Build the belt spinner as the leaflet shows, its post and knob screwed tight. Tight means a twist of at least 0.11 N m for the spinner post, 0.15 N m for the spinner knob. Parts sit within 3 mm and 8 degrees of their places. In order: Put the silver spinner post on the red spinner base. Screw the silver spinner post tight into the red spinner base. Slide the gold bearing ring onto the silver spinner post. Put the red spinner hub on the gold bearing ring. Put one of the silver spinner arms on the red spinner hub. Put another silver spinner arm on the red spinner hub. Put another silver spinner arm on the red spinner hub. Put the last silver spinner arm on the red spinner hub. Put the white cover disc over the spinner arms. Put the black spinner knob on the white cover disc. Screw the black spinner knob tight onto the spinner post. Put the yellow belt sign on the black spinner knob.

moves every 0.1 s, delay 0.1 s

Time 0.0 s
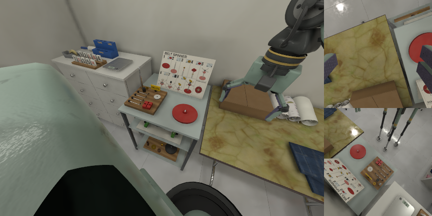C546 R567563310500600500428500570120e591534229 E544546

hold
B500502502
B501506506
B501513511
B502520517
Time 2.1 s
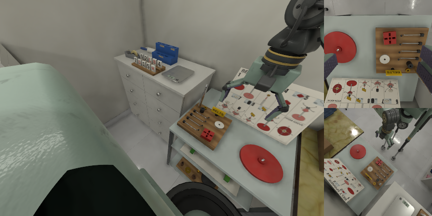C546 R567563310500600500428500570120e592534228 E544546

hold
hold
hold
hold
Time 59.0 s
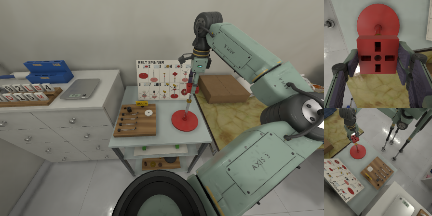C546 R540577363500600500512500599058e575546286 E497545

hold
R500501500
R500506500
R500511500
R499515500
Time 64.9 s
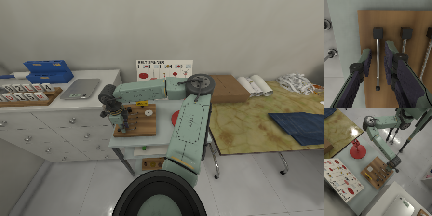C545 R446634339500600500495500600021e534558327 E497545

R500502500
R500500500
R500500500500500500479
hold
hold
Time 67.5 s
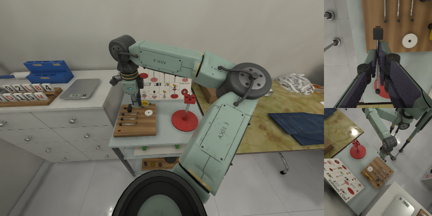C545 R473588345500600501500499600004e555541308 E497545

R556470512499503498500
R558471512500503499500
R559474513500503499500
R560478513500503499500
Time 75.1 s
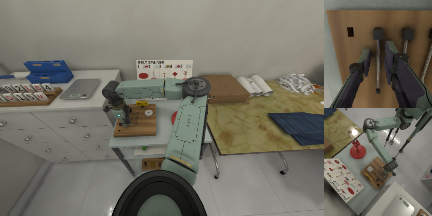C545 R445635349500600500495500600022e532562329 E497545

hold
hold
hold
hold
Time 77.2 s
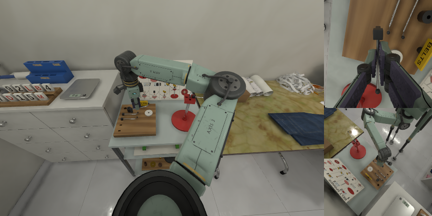C545 R469603356500600501461499592004e550551317 E497545

R559469517500470499500
R557472516500470499500e522496478
R559473517500470498500e519489476
R559475516501471498500e516492479
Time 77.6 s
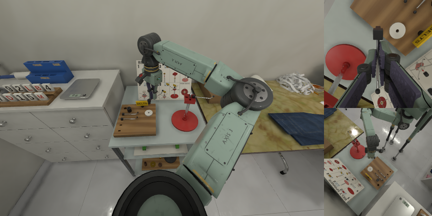C546 R493590363501600501427500568004e561551307 E497545

R561476517501472499500e515497481
R560479517501475499500e512490480
R561482518501477499500e509489482
R559487517501481499500
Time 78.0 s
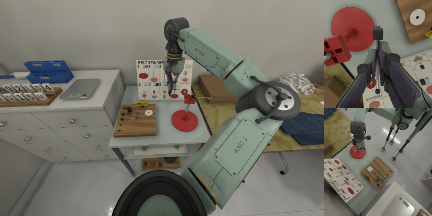C546 R518580370501600503406500535004e567548298 E497545

R550498514501486499500
R539507511501490499500
R521516506
R508519503500498499500
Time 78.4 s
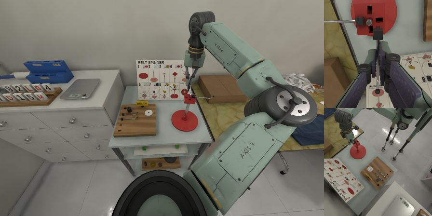C546 R539578375500600504401500514004e570548295 E497545

R500513501
hold
R500500500
hold
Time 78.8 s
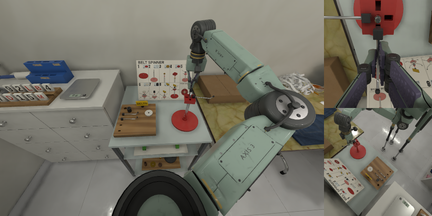C545 R541583376501600504401501512004e572551294 E497545

hold
hold
R500505500
R500509500500500501500
R500511500
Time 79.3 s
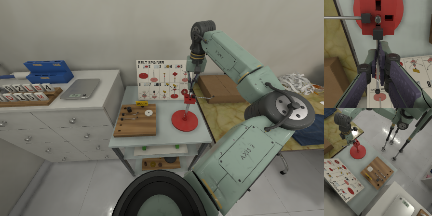C545 R541584376501600504401501512004e572551294 E497545

R500509500
hold
R500502500
hold
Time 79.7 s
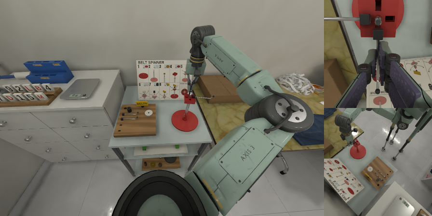C545 R541588376500600504401500512004e573553294 E497545

hold
R500503500
R500506500
R500507500
R500506500
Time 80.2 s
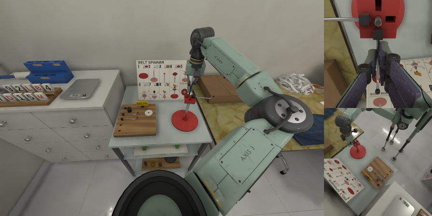C545 R541589376500600504401500512004e573554294 E497545

R500504500
R500502500500500500513
R500501500
R500500500
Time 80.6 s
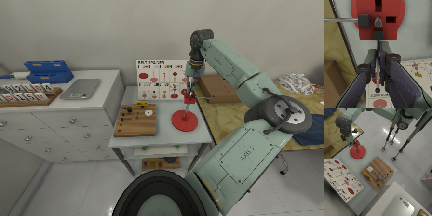C545 R541591376500600503401500512008e574555294 E497545

hold
hold
hold
R500495500
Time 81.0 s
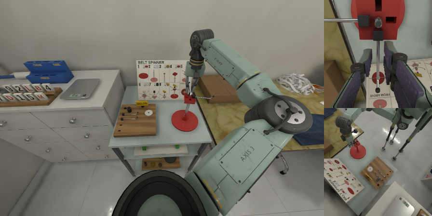C545 R541590376500600504401500512019e574555294 E497545

R500490500
R500485500
R498484500
R490486499500502500500
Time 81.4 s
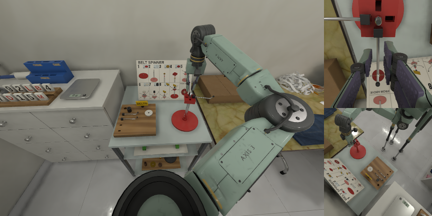C545 R541586376500600504401500512019e573553294 E497545

R479491497500504500500
R465499494500508500500
R452506492500513500503
R443513491499518500503
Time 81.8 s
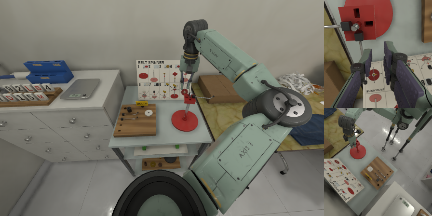C545 R530583374501600504402500520019e571550296 E497545

R440517490499522500503
R438520489499526501503
R438521489499528501503
R439523490499530501500
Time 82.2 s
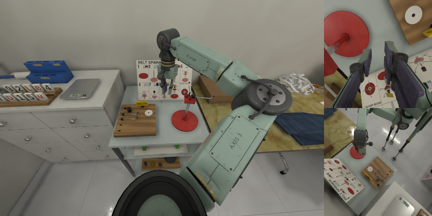C545 R505591370502600503414500551022e565549302 E497545

R440524490500530501500
R440525490500531501500
R442526490500531502500e470496522
R441529490500530502500
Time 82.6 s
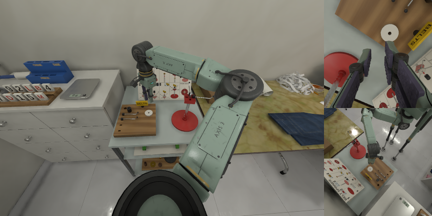C545 R481601366502600501443501582022e554547312 E497545

R442531490500529502500
R443533491500526502500
R446535492500522502500
R455537493500517501500
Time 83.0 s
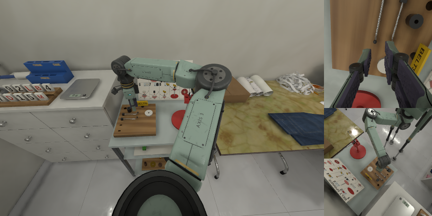C545 R457614362501600500479500598022e539547322 E497545

R466537495500513501500
R480532497
R492524499501503501500
R499512500
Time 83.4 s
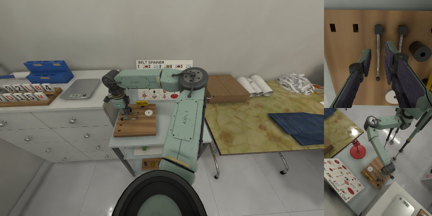C546 R444628360501600499494501600022e528553328 E497545

R501504500
hold
hold
R500505501
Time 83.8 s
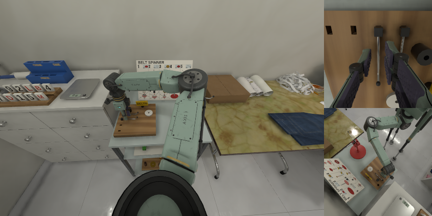C545 R444630360500600500495500600022e528554329 E497545

R500510501
R501512501
R501510500
R500506500
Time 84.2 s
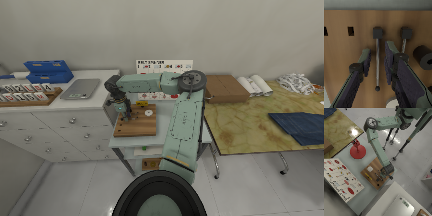C546 R445634360500600500495500600022e528556329 E497545

hold
hold
R500500500500500500478
hold
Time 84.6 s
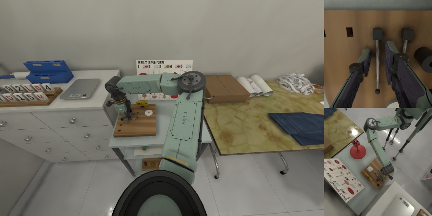C545 R444635360500600500495500600022e528557329 E497545

hold
hold
hold
hold
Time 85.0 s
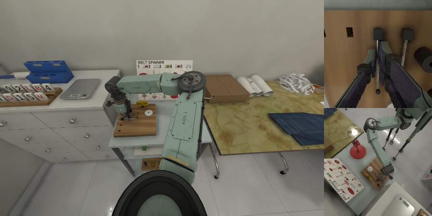C545 R444635360500600500495500600004e528557329 E497545

hold
hold
hold
hold
R500494500
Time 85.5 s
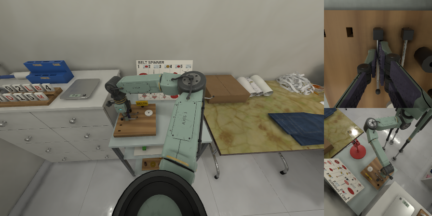C545 R444635360500600500495500600004e528557329 E497545

R500488500
R500481500
R502475500500501500500
R510467499500505500500
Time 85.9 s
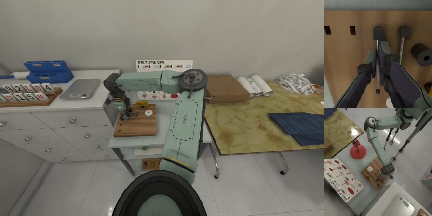C545 R444629360500600500495500600004e528555329 E497545

R521462498500510500500
R535460497499517499500e531489483
R546460495499523499500e539501482
R552464495499528499500e542502478
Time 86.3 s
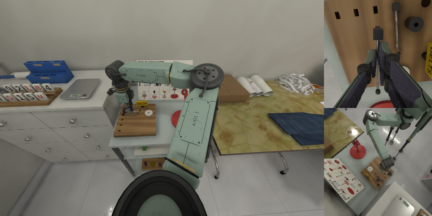C545 R455614359500600501513499599004e536548324 E497545

R554467495499531499500e539491472
R556469495499535499500e537484467
R558470494499538499500e536493468
R558472494499538499500e533497468
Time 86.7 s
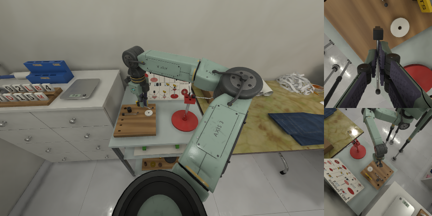C545 R478600357501600500556500583004e553546312 E497545

R558474494499538498500
R560474494498539498500
R559476494499537499500
R560478495499535499500
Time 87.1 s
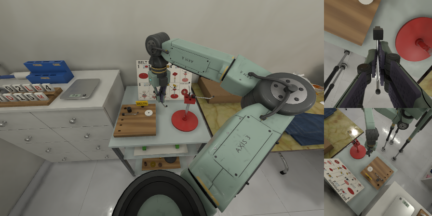C545 R502589354501600498591499542004e566542297 E497545

R560479494499532499500
R559481494499527500500
R556486494499522500500
R545494496499515499500
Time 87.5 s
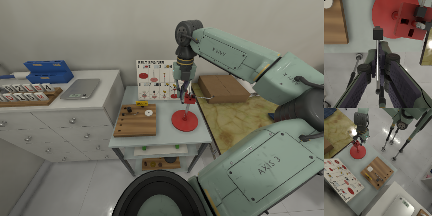C545 R526580352500600497600500500004e573537281 E497545

R533501497499509499500
R517509499500504499500
R507513500
R501510500
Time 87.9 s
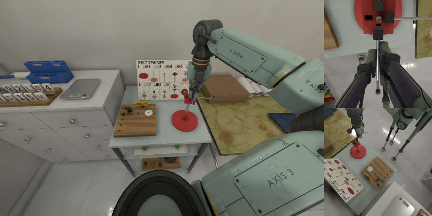C545 R538582351500600496599499488004e576538274 E497545

R499504500
hold
hold
R500505500
R499509499499499500500
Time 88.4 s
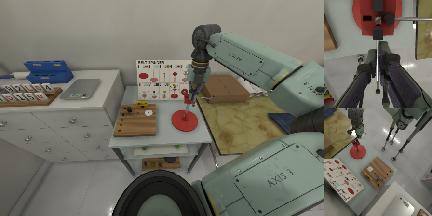C545 R538584351501600496599499488004e577539273 E497545

R500510499
R500508500
R500505500
hold
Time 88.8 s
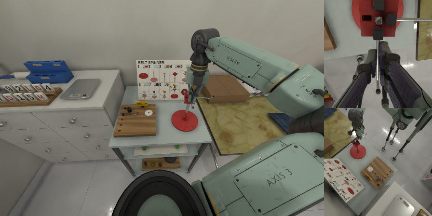C545 R538587351501600496599499489004e578540274 E497545

R500504501
hold
R500503501
R500500501
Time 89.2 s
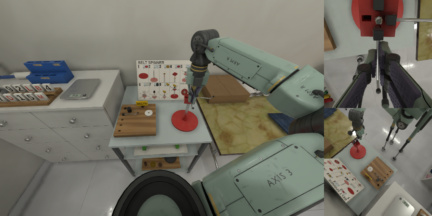C545 R538587351501600496599499489004e578540274 E497545

R500498501
R499497501499501499500
R499497500498501498500
hold
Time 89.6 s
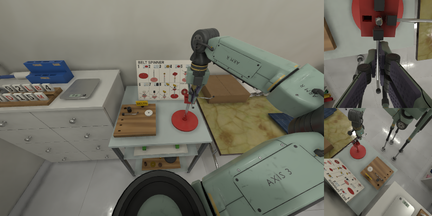C546 R538586351501600495599498488004e577540274 E497545

R501500500
R501504500
R500507500
R500506500
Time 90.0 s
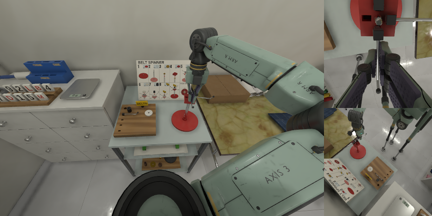C545 R538586351502600494599497488004e577539275 E497545

hold
hold
hold
R499500501
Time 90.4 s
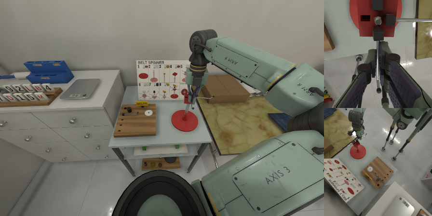C545 R538587351503600494599497488004e577539275 E497545

R499498501499501500500
R499497501498502499500
R499497500498502498500
R499498500498501498500
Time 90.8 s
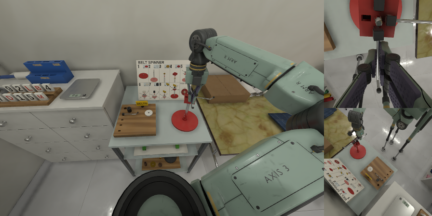C546 R538586351503600493599496487004e576539275 E497545

R499500500499501499500
R500504500
R500507500
R500506500
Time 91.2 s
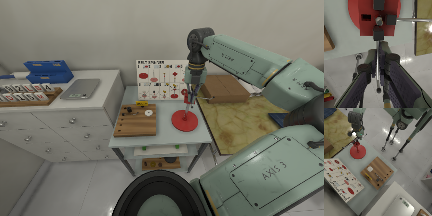C545 R537587351505599491599494485004e575538277 E497545

hold
R500504501
hold
hold
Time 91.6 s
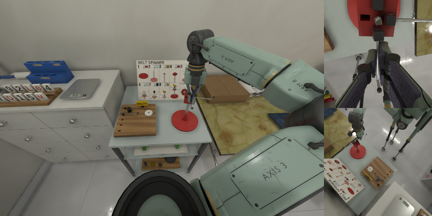C545 R537587351505600492599494485004e576538276 E497545

R499500501
R499497501
R498497502499503500500
R498497501498505499500
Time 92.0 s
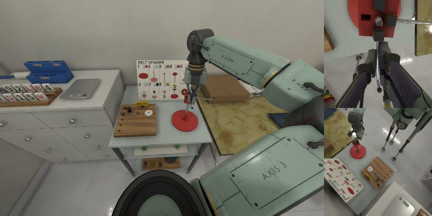C546 R537587351505599491599494485004e575538277 E497545

R498499501498504499500
hold
R500504500
R500507500
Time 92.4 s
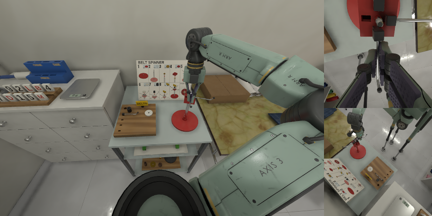C546 R536586351505599489598493480004e574537278 E497545

R500506500
R500505500500500500500
hold
hold
